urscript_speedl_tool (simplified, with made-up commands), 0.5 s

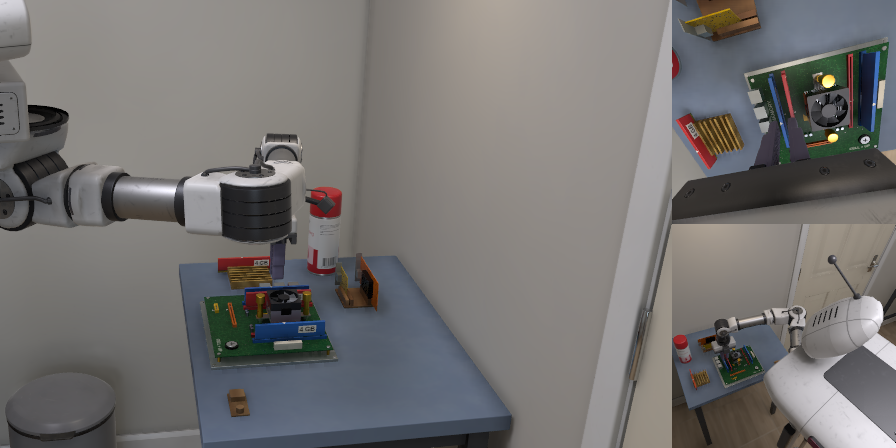R -71 636 1388, 0 100 0, 23 0 -97, 13. Base. Camera 725, 2 36 93, 100 -6 0

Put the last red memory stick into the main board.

speedl(in_tool([-0.032, -0.241, 0.001, 0.00, 0.00, -0.02]), a=5)
rq_move(225)
set_base([0.000, 0.000, 0.000])
